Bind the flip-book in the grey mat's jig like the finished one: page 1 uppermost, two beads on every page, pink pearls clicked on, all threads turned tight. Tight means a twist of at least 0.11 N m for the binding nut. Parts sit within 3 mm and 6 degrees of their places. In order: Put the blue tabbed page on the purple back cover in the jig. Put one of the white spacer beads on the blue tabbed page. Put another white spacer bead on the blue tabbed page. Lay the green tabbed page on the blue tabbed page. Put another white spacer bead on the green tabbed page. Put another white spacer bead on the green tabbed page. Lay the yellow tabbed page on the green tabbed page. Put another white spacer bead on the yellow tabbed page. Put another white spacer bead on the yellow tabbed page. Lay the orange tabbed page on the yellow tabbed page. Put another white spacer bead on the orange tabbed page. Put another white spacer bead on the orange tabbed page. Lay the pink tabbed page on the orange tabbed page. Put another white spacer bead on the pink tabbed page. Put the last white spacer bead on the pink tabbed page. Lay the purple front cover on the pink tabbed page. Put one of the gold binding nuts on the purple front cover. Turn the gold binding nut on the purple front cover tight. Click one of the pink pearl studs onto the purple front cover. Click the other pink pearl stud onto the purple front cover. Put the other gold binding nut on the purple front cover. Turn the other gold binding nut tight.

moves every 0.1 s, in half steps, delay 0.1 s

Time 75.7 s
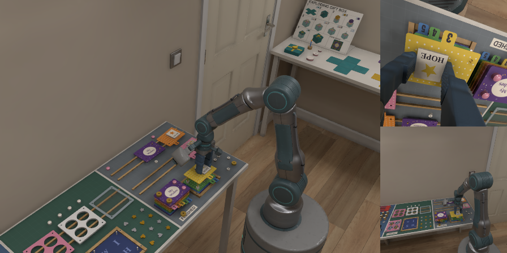C538 R525822579494600494437491422049e589694547

R502504499
hold
hold
hold
R502512499
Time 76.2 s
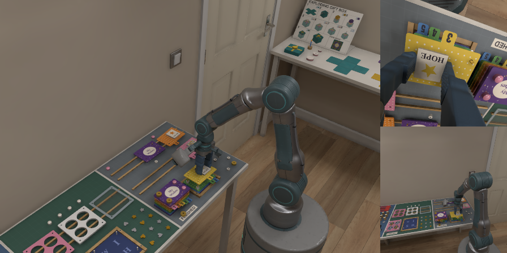C538 R525823579494600493437491422049e589694547

R502528499
R500538500
R502534499
R502520499
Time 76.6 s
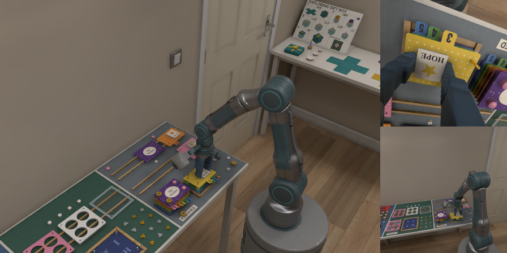C538 R525830579494600493437491422049e584695550

R502508499500500500510
R501500497
hold
R499500498
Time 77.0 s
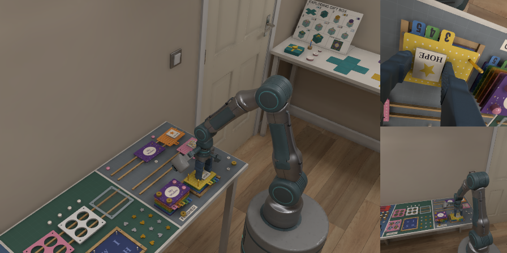C538 R525831579495600493437492422059e583696551

hold
hold
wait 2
R500482496
R499466498497500499496
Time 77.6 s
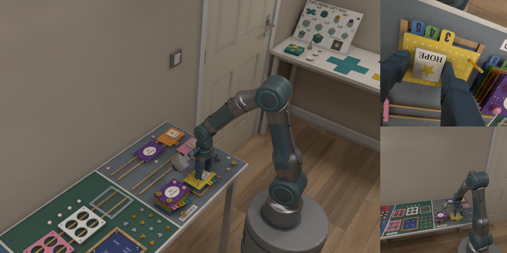C538 R524830579495600493437491423059e583696550

R503458514488508495500
R511464535473518488490
R516476553460528481500
R519486563452532479493
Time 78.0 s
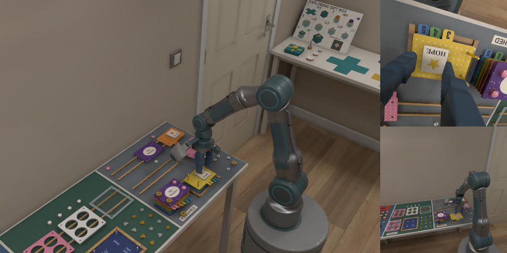C538 R526823585500597477428484432049e582697556

R519494563449534478500
R517496559446536477494
R516500557445536476500
R516504557445536476494
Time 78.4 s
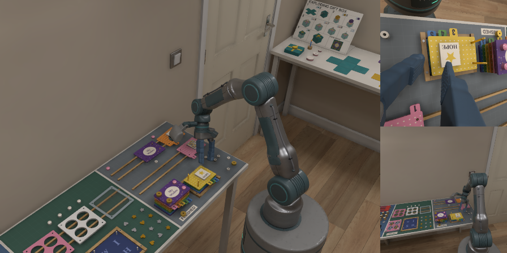C538 R529822598504581442411476460036e573709579

R514508558446534477500
R514512558448534476495
R513520557452532479500
R511526553458528482500
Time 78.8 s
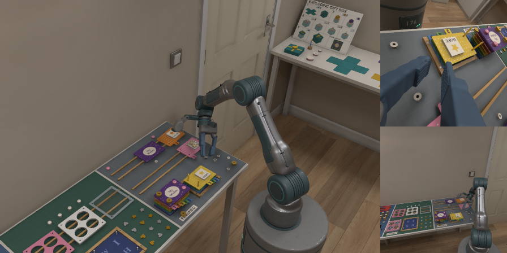C538 R531824611498555416402482491025e570728602

R509534541473518488500
R507536526487508493500
R502524508
hold
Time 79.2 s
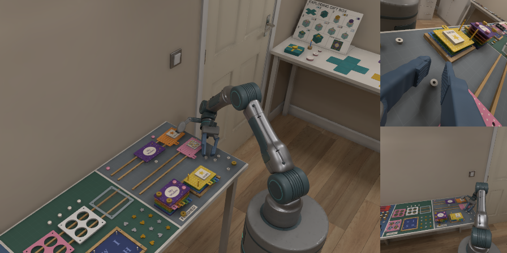C538 R532831617494543410401488501025e570740612

R501500497
hold
R502498499500500500495
R500504500
R499510498500500500493
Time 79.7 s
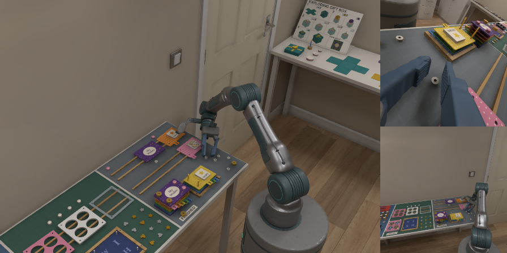C538 R532831617494543410401488501021e570741612

R501514497
R501514497
R502510499
R502506499
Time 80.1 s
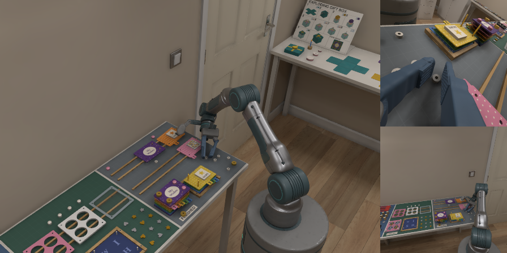C538 R532835617494543410401488501018e569743613

hold
R501500497501500502493
hold
hold
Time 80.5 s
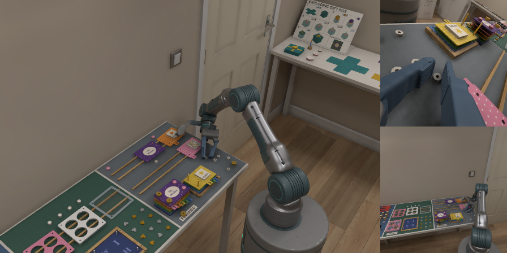C538 R532835617494543410401488501013e569743613

R501500497
hold
R501500497500500500497
hold
hold
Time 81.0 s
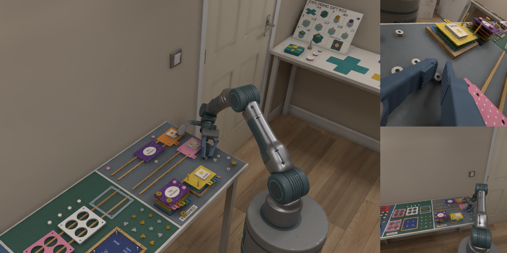C538 R532835617494543410401487501013e569743613

R501486497
R499472494502502499500
R490454478502506499500
R481446458500510500500
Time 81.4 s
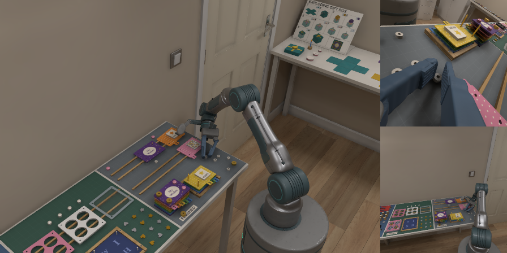C538 R532832617493544410401488502013e570739611

R469444432501516502500
R459448415501522502500
R454452405500524500500
R451460404500526500500
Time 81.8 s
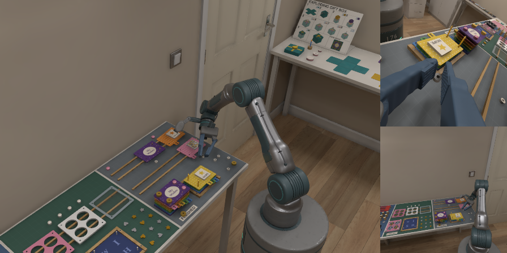C538 R525821603481544412402487514013e571724599

R451468404498524501500
R456474408498522501500
R464484424500516500500
R474492441
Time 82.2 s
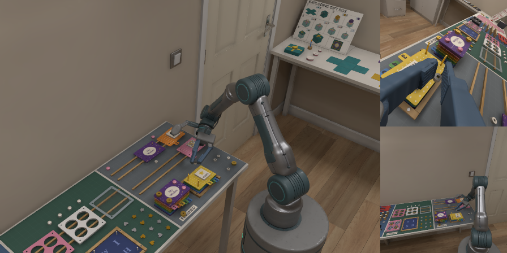C538 R515815584468544416405488530013e572714587

R487498468500504500500
hold
R501498497
hold
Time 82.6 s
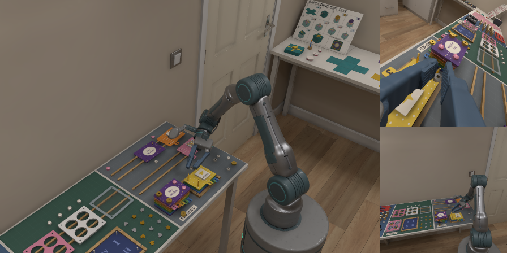C538 R512815579465544417406488533013e572713585

hold
hold
R497498486499500503500
R491498475500500504500
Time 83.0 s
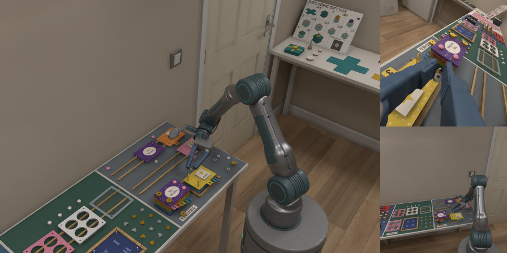C538 R512815577465543417406487533013e571713584

R487498468501500506500
R489498472503500505500
R493498479
R497498486501500502500
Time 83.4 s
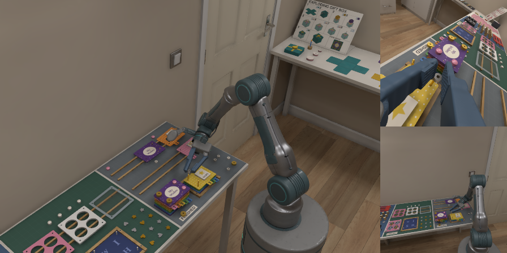C538 R510815572464543417407484533013e570712582

R499500494
R501504497
R501504497
R501504497
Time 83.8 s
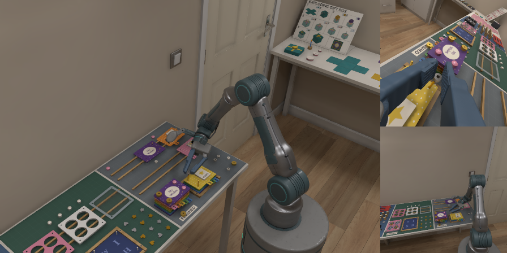C538 R509816572464543417407484533013e570712582

hold
hold
hold
R502516499
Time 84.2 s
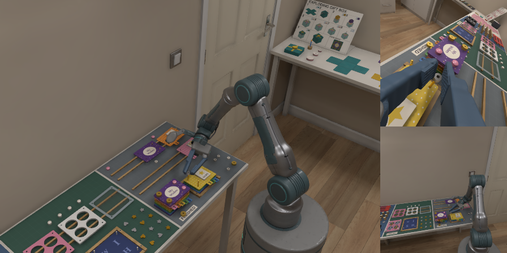C538 R509817572464543417407484533013e570712582

R502536499
R502546499
R501540497
R503526496
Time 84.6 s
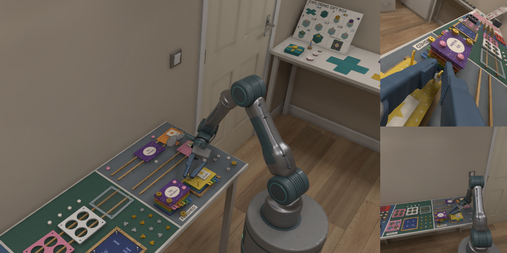C538 R509825572464543417407484533013e566717586

R501512497500500500507
hold
R499502498
hold
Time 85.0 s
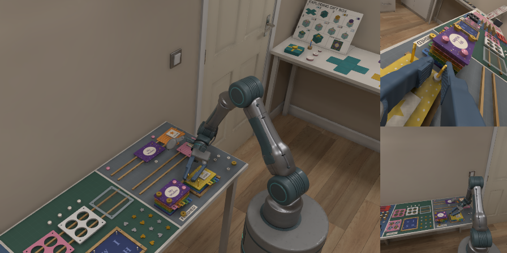C538 R509827572464542417407484533020e565718587

R499498498
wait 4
R504482511
R508462523
R517446527
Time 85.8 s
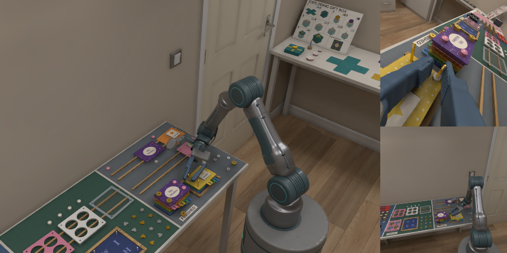C538 R509825574464543417407484533020e567717587

R530442525500502500500
R550446532500506500500
R573456540499508498503
R587474545499510498503
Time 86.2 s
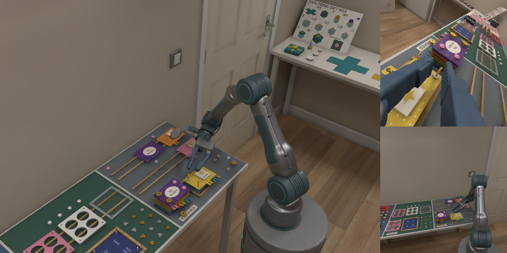C538 R517814580461543418408484535020e577710585

R594490546499510498500
R596506545499512498500
R594518541500512496500
R593532540500512496500
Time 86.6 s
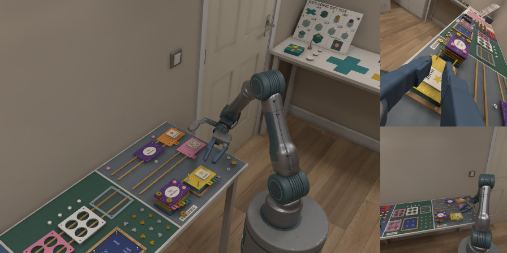C538 R536813590455543422411485544023e589709589

R587544536501510497500
R578556532499508498500
R562564525499506498500
R540562514
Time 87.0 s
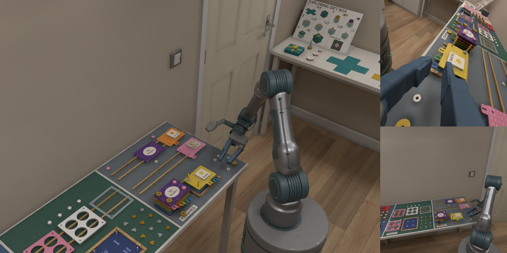C538 R552822598449543425415487550023e597715599

R520552507
R507530501
hold
hold
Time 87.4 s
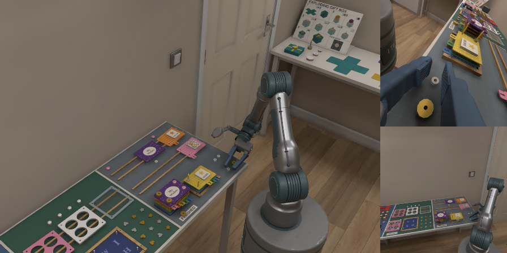C538 R556831600449543425415487551023e597719604

hold
R499504498502500499497
R497510499502500499495
R497516499500500500500
